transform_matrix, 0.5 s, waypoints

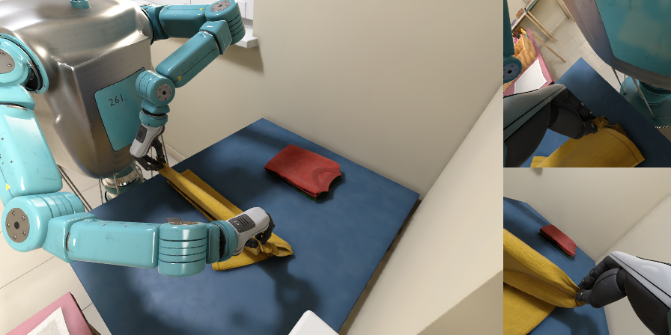R 629 -223 115, 17 29 -94, 49 80 34, 1, tips 15 35 125, 21 49 125, 7 52 126. L 281 -86 115, 13 31 -94, 37 87 34, 0, tips 14 -37 125, 21 -50 126, 5 -49 125. Base. Camera 711 -536 598, -24 72 -65, 94 34 3
right matrix: -0.853 0.493 0.172 0.629 0.522 0.803 0.288 -0.223 0.004 0.335 -0.942 0.115; gripper: 0.001; thumb: 0.015 0.035 0.125; index: 0.021 0.049 0.125; middle: 0.007 0.052 0.126
left matrix: -0.921 0.367 0.129 0.281 0.389 0.866 0.313 -0.086 0.003 0.339 -0.941 0.115; gripper: 0.000; thumb: 0.014 -0.037 0.125; index: 0.021 -0.050 0.126; middle: 0.005 -0.049 0.125
base: 0.000 0.000 0.000

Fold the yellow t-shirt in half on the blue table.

right matrix: -0.868 0.455 0.201 0.617 0.497 0.793 0.352 -0.251 0.001 0.406 -0.914 0.096; gripper: 0.000; thumb: 0.019 0.073 0.106; index: 0.018 0.025 0.112; middle: 0.005 0.040 0.119
left matrix: -0.922 0.354 0.161 0.269 0.388 0.842 0.374 -0.114 -0.003 0.407 -0.913 0.097; thumb: 0.020 -0.075 0.105; index: 0.018 -0.026 0.113; middle: 0.005 -0.038 0.118
